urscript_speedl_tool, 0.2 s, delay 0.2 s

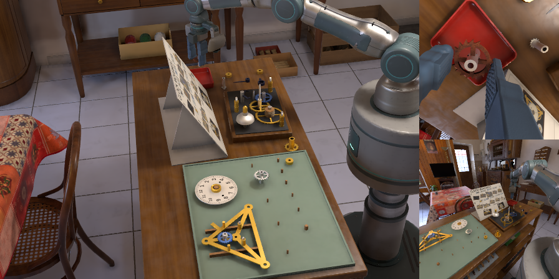R -84 1138 1976, 1 100 0, 66 -1 -75, 46. Base. Camera 1242, -3 61 79, 100 5 0

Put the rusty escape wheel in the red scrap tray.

speedl(in_tool([0.003, 0.000, 0.000, 0.00, 0.00, 0.00]), a=5)
rq_move(152)
set_base([0.000, 0.000, 0.00])
